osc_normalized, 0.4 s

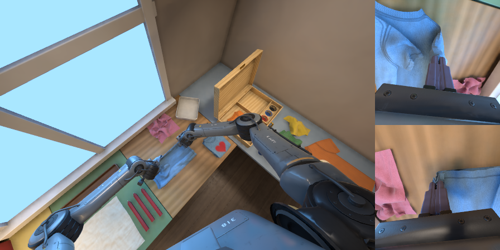R 467 -89 42, 26 9 -96, -90 -33 -28, 2. L 379 144 109, 26 10 -96, 90 32 28, 2. Base. Head -25 67. Camera 214 -24 951, 36 -16 -92, -42 -91 0

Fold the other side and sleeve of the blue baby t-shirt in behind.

[-0.055, -0.022, -0.009, 0.033, -0.092, 0.000, 1.00, -0.203, -0.076, -0.045, 0.035, -0.094, -0.001, 0.96, 0.000, 0.000, 0.000, 0.000, 0.000]
